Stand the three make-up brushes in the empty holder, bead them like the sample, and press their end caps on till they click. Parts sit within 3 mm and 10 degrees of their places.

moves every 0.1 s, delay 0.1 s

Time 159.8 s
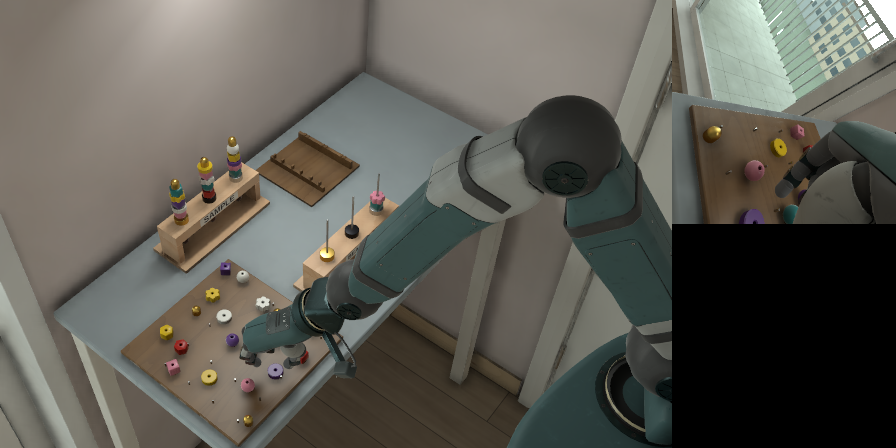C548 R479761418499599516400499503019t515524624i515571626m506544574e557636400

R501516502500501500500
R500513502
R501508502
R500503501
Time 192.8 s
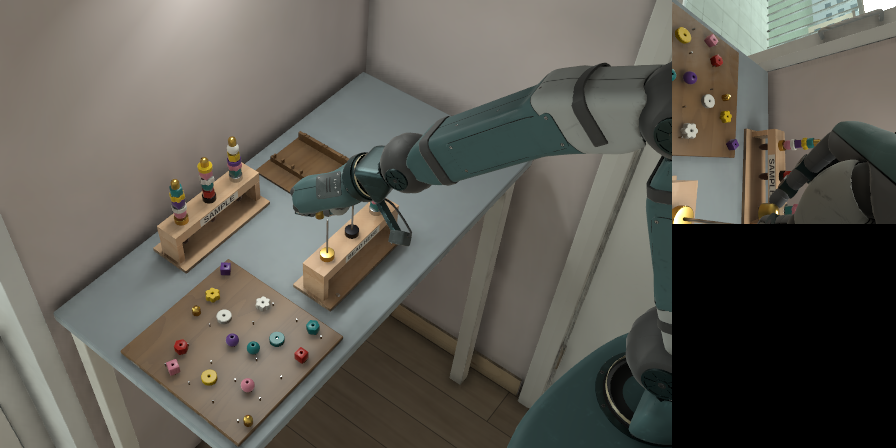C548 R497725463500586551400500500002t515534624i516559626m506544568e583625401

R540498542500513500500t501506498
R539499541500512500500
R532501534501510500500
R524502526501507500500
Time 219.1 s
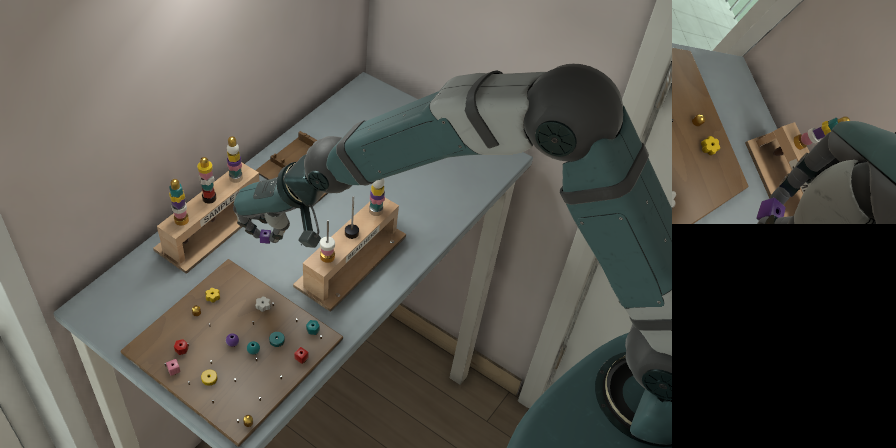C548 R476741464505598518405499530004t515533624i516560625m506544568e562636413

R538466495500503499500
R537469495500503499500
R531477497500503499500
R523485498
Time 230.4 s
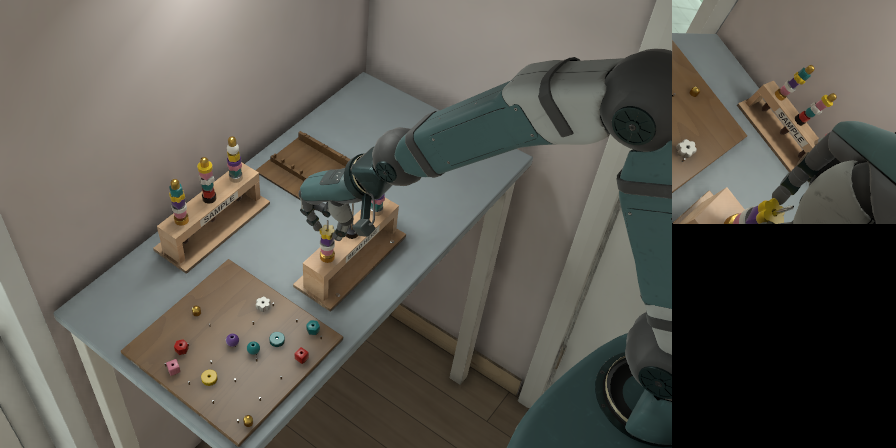C548 R498738463504600507414500551011t515528624i515563626m507544571e577628408

R500500500t500495500i500504500
hold
Rt501500500i500504500m500500501
Rt500501500m500500502
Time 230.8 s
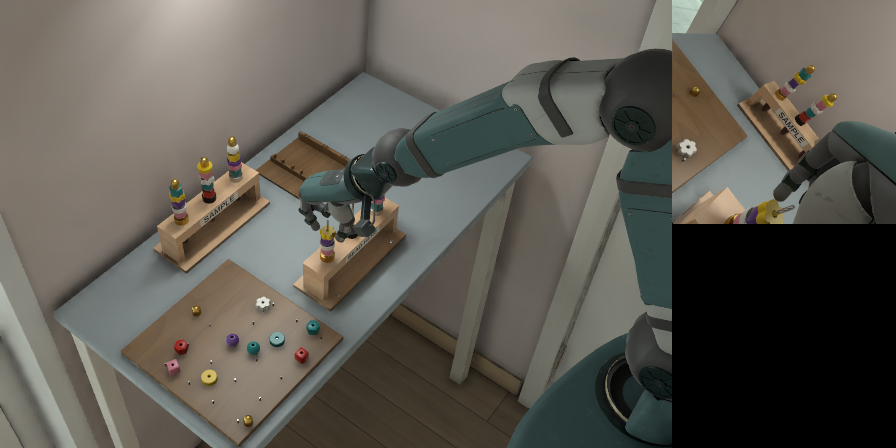C548 R498738463504600507414500551018t515523624i515567626m507544572e577628408

Ri500501500
Rt500501500
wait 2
R500490500m499500501
R500482498
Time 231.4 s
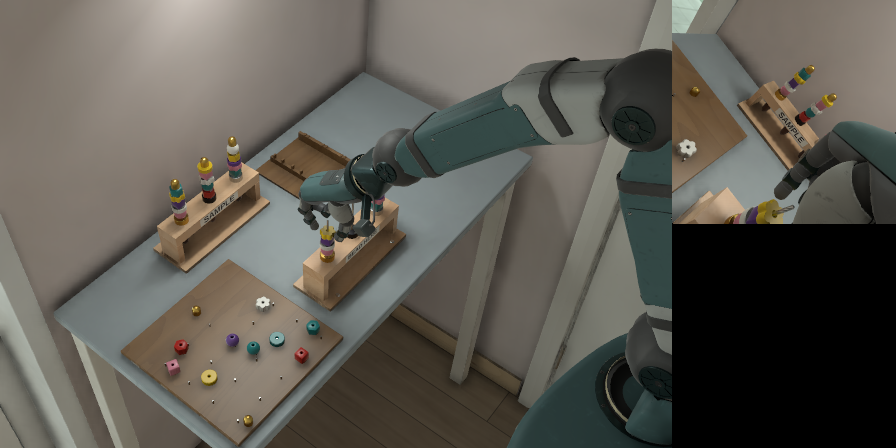C548 R498738463504600507414500551017t515525624i515569626m507544573e577628408

R499483493500498500500
R497492487500497500500t500501500i500499499
R495509480500495499500
R493525473501493499500
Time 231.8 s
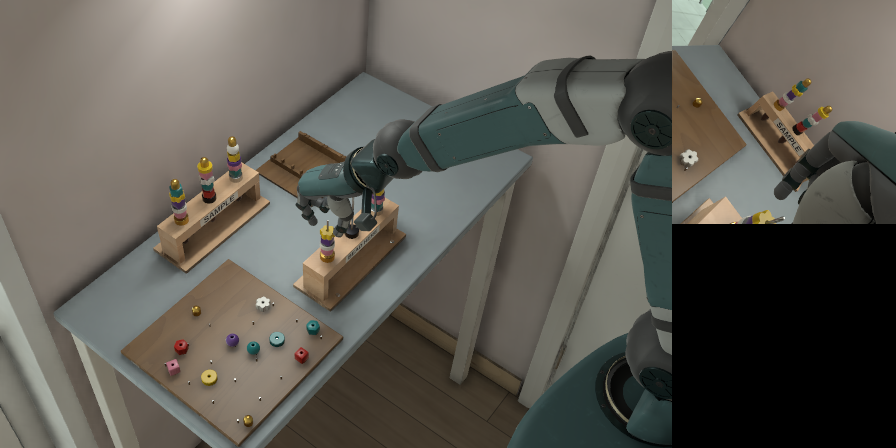C548 R498732461504600507413500549016t515525624i515568626m506544574e580627405

R493537470501492500500
R493541469501492500500
R493542469501492500500
R493541470501492500500
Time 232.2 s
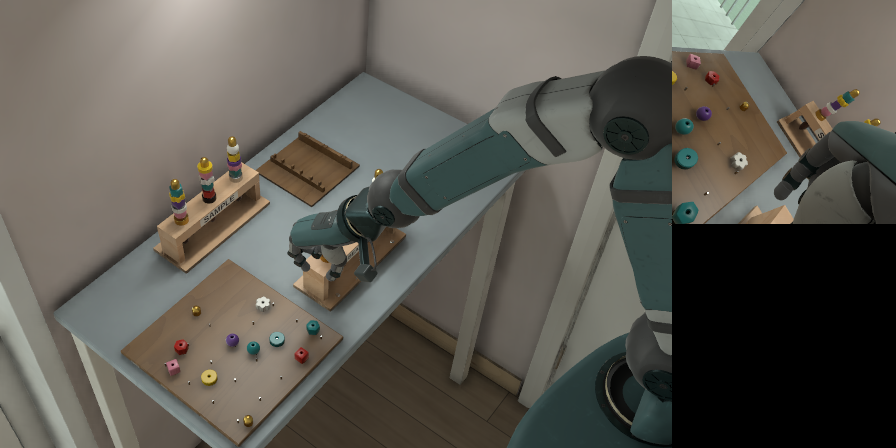C548 R495747448504600509407500538015t515526624i516568625m506544574e574629406

R494534475500494500500
R496523482500496500500
R498512490500498500500
R499504496500499500500
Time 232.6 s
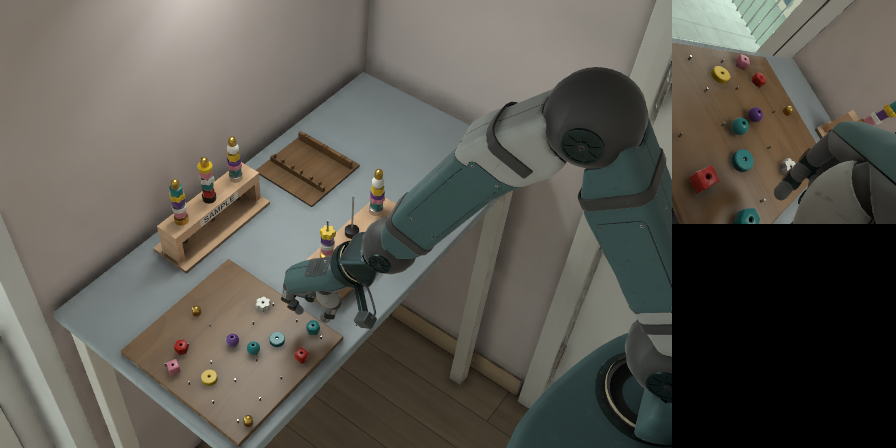C548 R493759440503599510405500531015t515526624i516568625m506544574e564634408

hold
hold
R501506500
R502513501
R502517501
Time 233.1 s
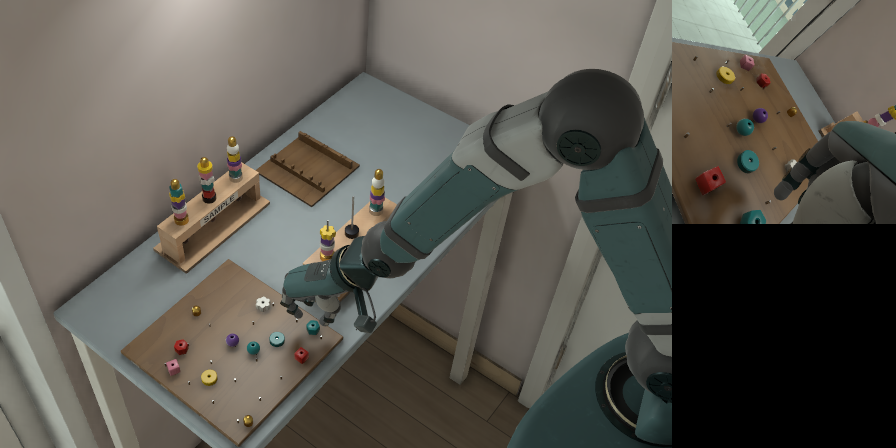C548 R493761439503599510405500530015t515526624i516568625m506544574e563634408

R501515501
R500509501
R500503501
hold
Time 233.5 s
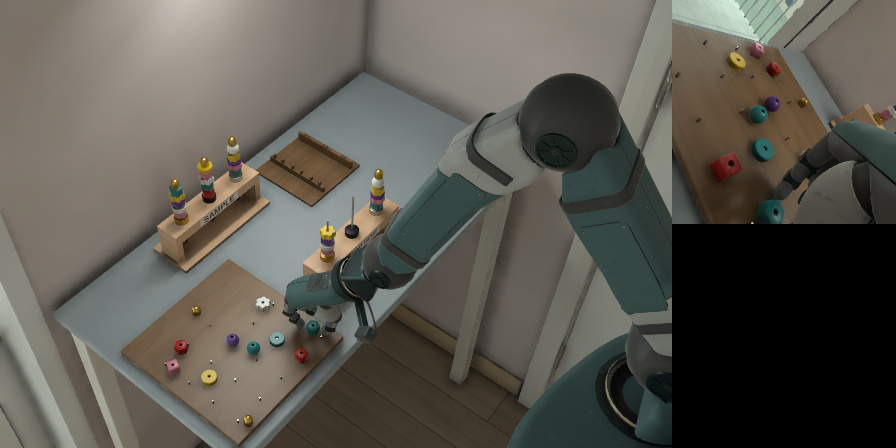C548 R493767439503599510405500530015t515526624i516568625m506544574e559637410

Rt500505500i500497500
hold
Rt500505500i500497500
Rt500504500i500497500
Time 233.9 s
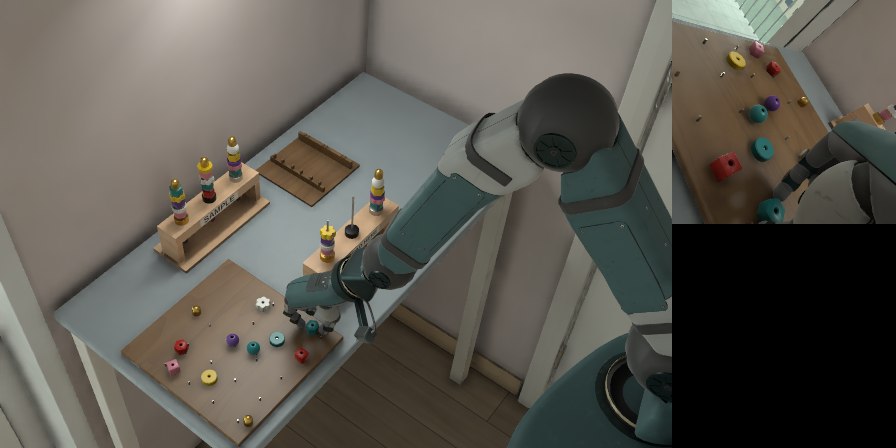C548 R493767439503599510405500530010t515530624i516565625m506544574e559637410

Rt500504500i500497500
Rt500502500i500499500
Rt500503499i500498499m500500499
Rt500504499i500497499m500500497
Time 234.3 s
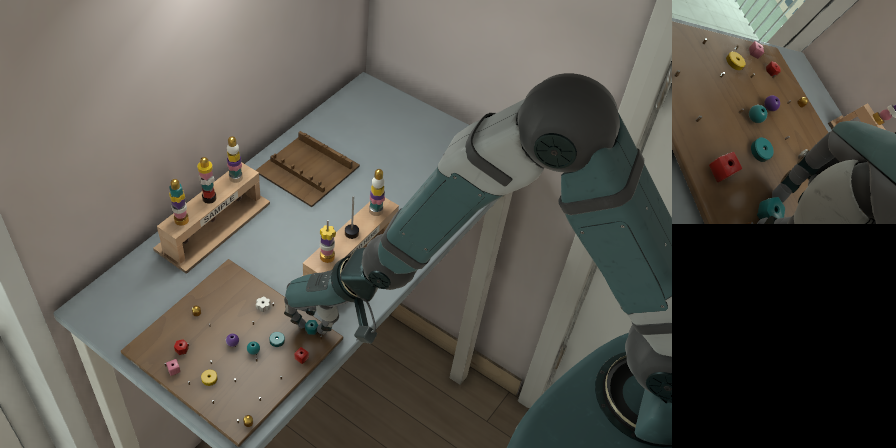C548 R493767439503599510405500530008t515532625i516565625m506544574e559637410

Rt500505499i500495499
Rm500500497
Rm500500497
Rm500500497
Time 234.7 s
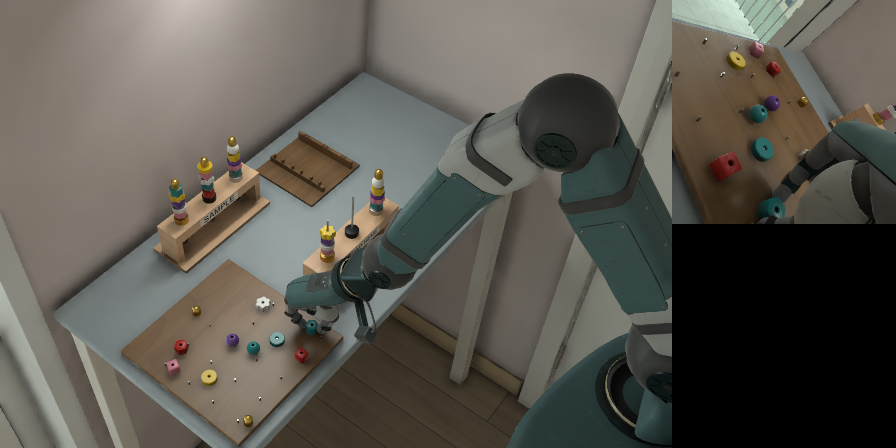C548 R493767439503599510405500530007t515532625i515564625m506544571e559637410

Rm500500497
R500498500
R500491501
R501481503500501500500
R502469509500502500500
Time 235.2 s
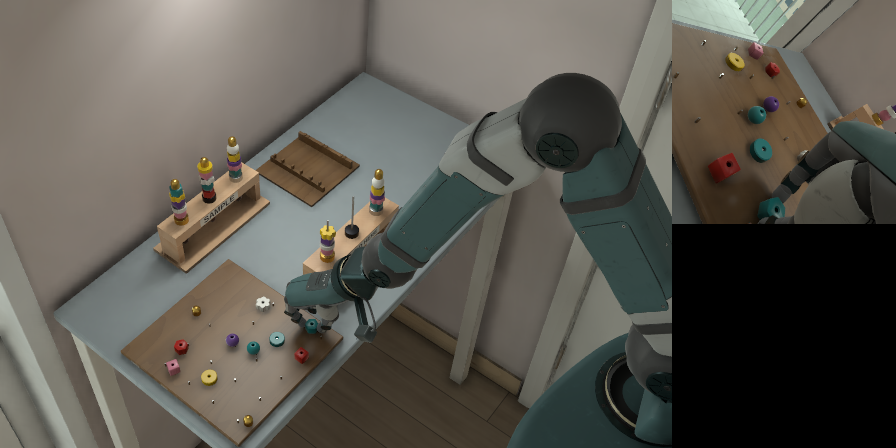C548 R493766439503599510405500530007t515532625i515564625m506544568e560637410

R503460515500504500500
R504456520500505500500
R505456523500505500500
R505456525500505500500
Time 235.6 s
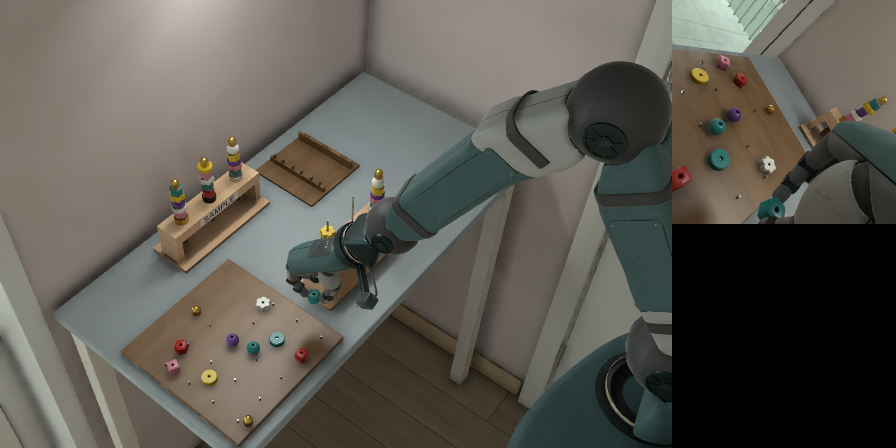C548 R494751445503599510406500535007t515532625i515564625m506544568e570630406

R506456525500506500500
R506457526500506500500
R506460526500505499500
R505469523500504499500
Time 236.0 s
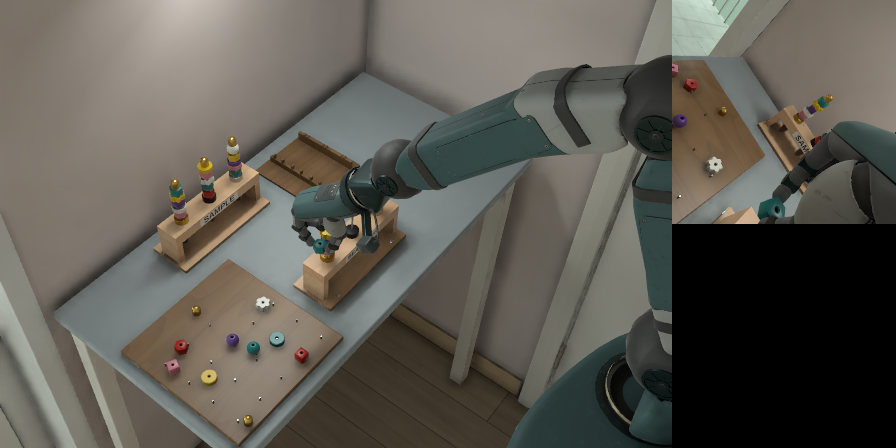C548 R496732454504599510409499542007t515532625i515564625m506544568e581626403

R504480518500504500500
R503490511
hold
hold
